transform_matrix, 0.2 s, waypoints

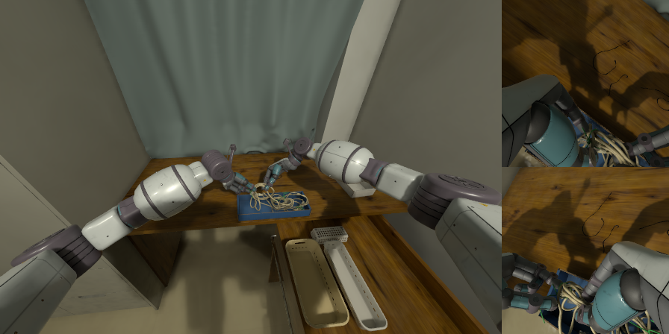R 758 -70 217, -68 52 -52, 72 37 -58, 0, tips 22 46 154, 27 64 155, 9 56 79. L 741 7 216, 8 -79 -61, -48 -57 67, 14, tips 21 -33 153, 23 -82 155, 9 -54 93. Base. Head 0 36. Camera 173 0 750, 81 0 -58, 0 -100 0
right matrix: 0.111 0.725 -0.680 0.758 0.773 0.367 0.517 -0.070 0.624 -0.583 -0.519 0.217; gripper: 0.000; thumb: 0.022 0.046 0.154; index: 0.027 0.064 0.155; middle: 0.009 0.056 0.079
left matrix: 0.875 -0.477 0.082 0.741 -0.237 -0.570 -0.787 0.007 0.422 0.669 -0.612 0.216; gripper: 0.014; thumb: 0.021 -0.033 0.153; index: 0.023 -0.082 0.155; middle: 0.009 -0.054 0.093
base: 0.000 0.000 0.000
head: 0.002 0.621

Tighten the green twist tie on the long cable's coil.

right matrix: 0.111 0.725 -0.680 0.758 0.773 0.368 0.517 -0.070 0.625 -0.583 -0.519 0.217; thumb: 0.023 0.062 0.148; index: 0.028 0.049 0.149
left matrix: 0.875 -0.477 0.082 0.741 -0.237 -0.570 -0.787 0.008 0.423 0.669 -0.612 0.217; gripper: 0.006; thumb: 0.021 -0.038 0.153; index: 0.024 -0.075 0.155
